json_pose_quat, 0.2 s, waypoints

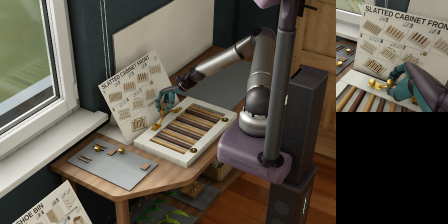R 591 -151 98, 0 44 -90, 100 -2 -1, 18, tips 14 33 124, 24 65 126, 6 67 124, -10 43 56, -22 42 51. Base. Camera -540 1453 1382, 47 -69 -55, -83 -56 -1
{"arm": {"position": [0.591, -0.151, 0.098], "rotation": [0.160, -0.697, -0.681, -0.158], "gripper": 0.018, "thumb": [0.014, 0.033, 0.124], "index": [0.024, 0.065, 0.126], "middle": [0.006, 0.067, 0.124], "ring": [-0.010, 0.043, 0.056], "little": [-0.022, 0.042, 0.051]}, "base": [0.000, 0.000, 0.000]}

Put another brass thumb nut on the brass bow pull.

{"arm": {"position": [0.592, -0.223, 0.097], "rotation": [0.171, -0.644, -0.731, -0.149], "gripper": 0.003, "thumb": [0.017, 0.045, 0.120], "index": [0.022, 0.055, 0.123], "middle": [0.006, 0.064, 0.123], "little": [-0.021, 0.042, 0.051]}}
